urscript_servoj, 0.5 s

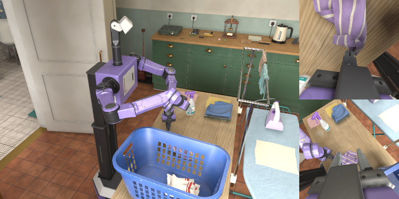R joints 99 60 91 99 -46 -70 -9, 572 -171 1179, 30 60 -74, 90 -44 0, 49. L joints 72 15 83 92 -79 -95 43, 428 -25 886, 0 0 -100, -91 -42 0, 2. Torso joints 840. Base. Camera 761 -1435 2032, -27 80 -53, 95 31 -1
servoj([1.7349, 1.0544, 1.5849, 1.7349, -0.8003, -1.2303, -0.1529]) # right
rq_move(123) # right
servoj([1.2624, 0.2630, 1.4472, 1.6097, -1.3846, -1.6544, 0.7575]) # left
rq_move(249) # left
set_torso([0.840])
set_base([0.000, 0.000, 0.0000])

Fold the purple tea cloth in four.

servoj([1.7339, 1.0544, 1.5843, 1.7359, -0.8024, -1.2284, -0.1532]) # right
servoj([1.4636, 0.3257, 1.5344, 1.6998, -1.1027, -1.8329, 0.8216]) # left
rq_move(255) # left
set_base([0.000, 0.000, 0.0004])
